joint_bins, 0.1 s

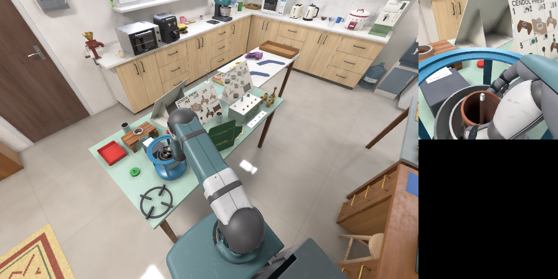R joints 4 70 95 -35 52, 699 -3 194, 42 45 -79, 74 -68 0, 33, tips 15 13 124, 15 78 125, 7 44 66. Torso joints 894. Base. Camera 5 130 1063, 55 -36 -76, -55 -84 0

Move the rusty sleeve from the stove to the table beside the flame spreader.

128 126 130 129 128 48 128 128 128 128 128 128 128 128 128 128 128 128 128
